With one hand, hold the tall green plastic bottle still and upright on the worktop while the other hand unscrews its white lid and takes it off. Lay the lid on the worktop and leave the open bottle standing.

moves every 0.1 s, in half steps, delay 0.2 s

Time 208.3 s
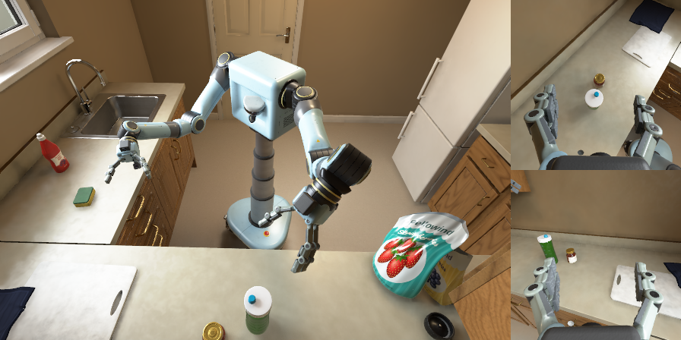C545 R396662398526514404404500474104e428682510 L513631318441571462445500584104e555645398

R501538501e499542499 L499538501e499540499
R500538503e499542499 L500538503e499542499
R499540501e499544499 L501540501e501544499
R500540500e500544497 L501540501e500544497
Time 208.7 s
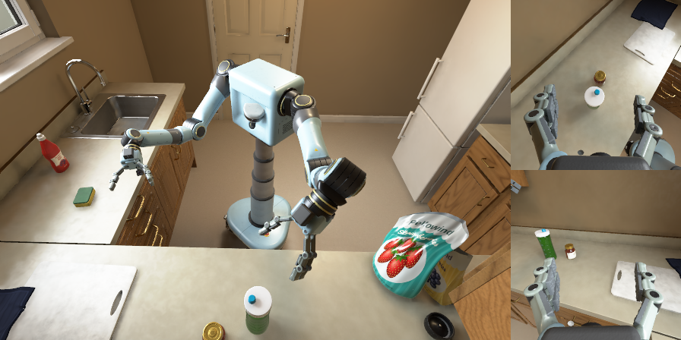C545 R396671398526514404404500474104e428692509 L513640318441571462445500584104e555654398

R500542500e500546497 L500542500e500544497
R501542501e501546499 L500542500e500544497
R501540501e500544497 L501538501e500542497
R501538501e500544497 L501538501e500542497
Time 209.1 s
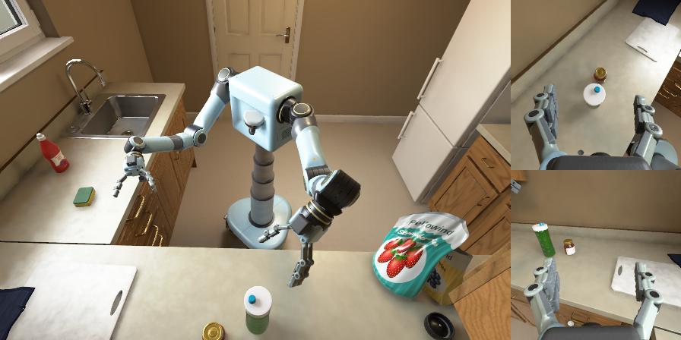C545 R396681398526514404404500474104e428702509 L513649318441571462445500584104e555664397

R501540501e500546497 L501540501e500544497
R500542500e500548497 L499542501e500546497
R499544501e500548497 L499542501e500546497
R499540501e500546497 L500542503e500544497
